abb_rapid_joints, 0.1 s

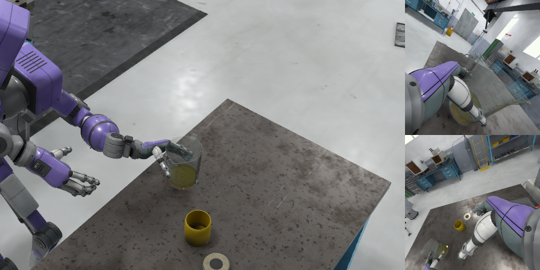R joints 120 36 -46 111 -101 88 -73, 505 -12 413, 1 79 -61, 95 -20 -25, 96, tips 15 -12 123, 21 106 124, 4 106 125, -13 107 122. L joints 16 34 1 125 -31 -65 143, 500 400 79, 95 2 -33, 2 -100 0, 96, tips 15 13 123, 21 -105 124, 4 -103 126, -13 -99 123. Torso joints 373. Camera 1284 -636 1471, -40 60 -69, 80 60 5
T_ROB_R: MoveAbsJ [119.9,36.1,-45.8,111.1,-101.5,88.2,-73.4], vmax, fine, tool0;
T_ROB_R: g_MoveTo 96.0;
T_ROB_R: Set_thumb [14.9,-12.0,123.1];
T_ROB_R: Set_index [21.1,105.6,124.2];
T_ROB_R: Set_middle [3.9,106.3,125.3];
T_ROB_R: Set_ring [-12.6,106.7,121.6];
T_ROB_L: MoveAbsJ [15.8,33.6,1.1,125.0,-30.9,-65.0,143.2], vmax, fine, tool0;
T_ROB_L: g_MoveTo 96.0;
T_ROB_L: Set_thumb [14.6,12.9,122.7];
T_ROB_L: Set_index [21.0,-105.2,124.3];
T_ROB_L: Set_middle [3.7,-102.7,125.7];
T_ROB_L: Set_ring [-12.6,-98.8,122.9];
Set_torso [372.9];

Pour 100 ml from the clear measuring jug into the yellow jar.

T_ROB_L: MoveAbsJ [14.4,32.5,1.1,123.7,-33.0,-62.9,144.6], vmax, fine, tool0;
T_ROB_L: g_MoveTo 87.4;
T_ROB_L: Set_thumb [16.6,-22.6,127.6];
T_ROB_L: Set_index [21.0,-86.7,128.4];
T_ROB_L: Set_middle [4.2,-92.9,126.0];
T_ROB_L: Set_ring [-12.4,-95.3,123.5];
